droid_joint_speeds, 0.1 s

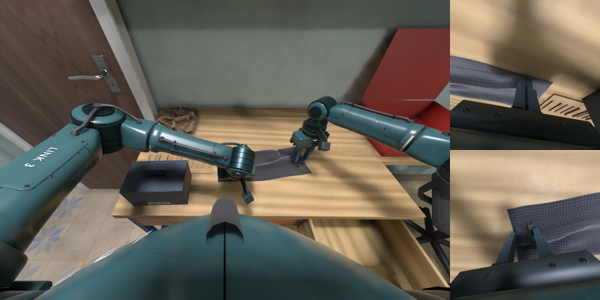R joints 70 48 -83 83 80 -86 22, 491 -295 813, -10 -2 -99, -22 98 0, 36. L joints 79 7 -107 101 52 -81 108, 417 -29 803, 39 4 -92, -10 99 0, 2. Torso joints 371. Base. Head 0 49. Camera 107 0 1296, 66 0 -75, 0 -100 0

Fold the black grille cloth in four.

[0.00, 0.00, 0.00, 0.00, 0.00, 0.00, 0.00, 0.68, -0.04, -0.01, -0.02, -0.03, -0.04, 0.03, 0.00, 1.00, 0.000, 0.000, 0.000, 0.00, 0.00, 0.00]
